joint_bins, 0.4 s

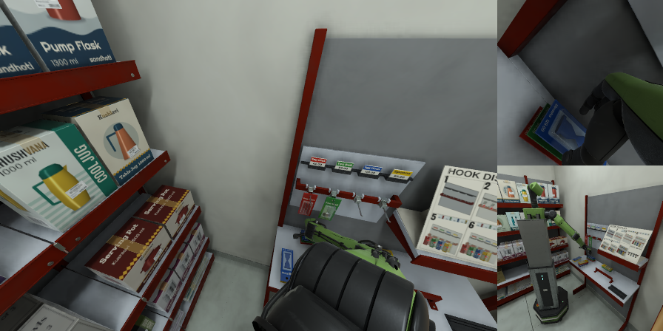R joints -20 45 60 -35 65, 218 -636 81, -24 -19 -95, 61 -79 1, 39, tips 15 10 124, 15 84 126, 6 44 74, -10 40 66. Torso joints 936. Base. Head -44 38. Camera 112 -61 924, 56 -55 -62, -70 -71 0

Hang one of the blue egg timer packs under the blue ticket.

133 125 110 141 123 105 128 128 128 128 128 128 128 128 128 128 128 128 128 128 128 128 128 128
